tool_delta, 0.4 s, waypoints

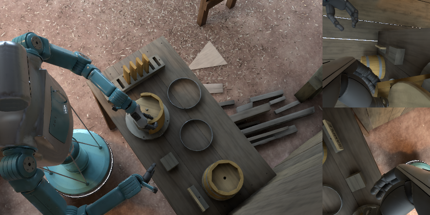R -13 1452 257, 49 42 76, -23 91 -35, 29, tips 15 24 124, 21 69 125, 4 69 125. L -16 1522 498, 63 75 20, -38 8 92, 20, tips 16 -29 125, 21 -64 126, 4 -64 125. Base. Camera 1683, 2 94 35, 100 -2 0

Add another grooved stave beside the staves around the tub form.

R500500500500500500501t500500501i500500500m500500500 L498500498500500500503t500502500i500499500m500498500
